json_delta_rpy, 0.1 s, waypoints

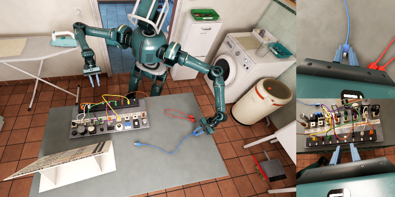R 489 -169 189, 43 43 -79, 69 -72 -1, 28. L 405 593 20, 42 -38 -83, -67 -74 0, 17. Base. Camera 916 402 968, -53 -21 -82, -45 89 6

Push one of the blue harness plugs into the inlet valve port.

{"right": {"position": {"x": 0.8, "y": 0.3, "z": -0.8}, "rotation": {"roll": 0.4, "pitch": 0.0, "yaw": 0.3}}, "left": {"position": {"x": 0.1, "y": 0.0, "z": 0.1}, "rotation": {"roll": -0.4, "pitch": 0.1, "yaw": 0.3}, "grip": 0.29}, "base": {"forward": 0.5, "left": -0.1, "turn_left": 0.0}}
